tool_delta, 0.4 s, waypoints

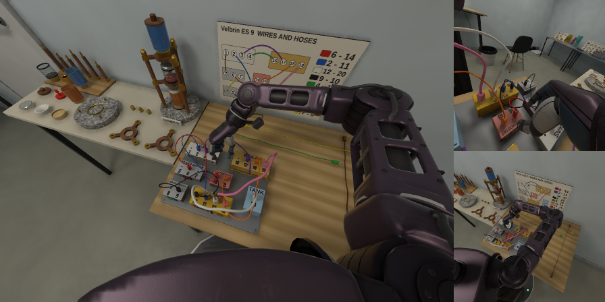R -13 450 266, 8 92 -38, -98 0 -21, 15, tips 13 20 104, 13 59 105, 5 37 63, -8 34 55, -18 33 50. Base. Head -5 57. Camera 579, 0 84 54, 100 0 0

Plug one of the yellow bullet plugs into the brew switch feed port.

R514494449499465505500t501500500i500500500m500500500r500500500l500500500 B500500500 E499500
